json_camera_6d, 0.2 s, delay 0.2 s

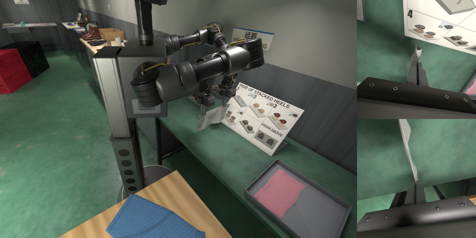R 146 -34 976, 2 82 57, 60 45 -67, 2. L 289 -93 1064, 0 83 56, 59 45 -67, 2. Base. Camera 723, 3 -81 -59
{"right": {"position": [0.146, -0.034, 0.976], "rotation": [0.801, -0.352, 0.484, 0.599, 0.446, -0.666], "gripper": 0.002}, "left": {"position": [0.289, -0.093, 1.064], "rotation": [0.804, -0.332, 0.493, 0.594, 0.447, -0.668], "gripper": 0.002}, "base": [0.000, 0.000, 0.000]}

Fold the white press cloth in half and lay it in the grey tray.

{"right": {"position": [0.194, -0.045, 0.965], "rotation": [0.729, -0.422, 0.540, 0.679, 0.340, -0.651], "gripper": 0.005}, "left": {"position": [0.325, -0.114, 1.067], "rotation": [0.727, -0.387, 0.567, 0.683, 0.326, -0.654], "gripper": 0.004}, "base": [0.000, 0.000, 0.000]}
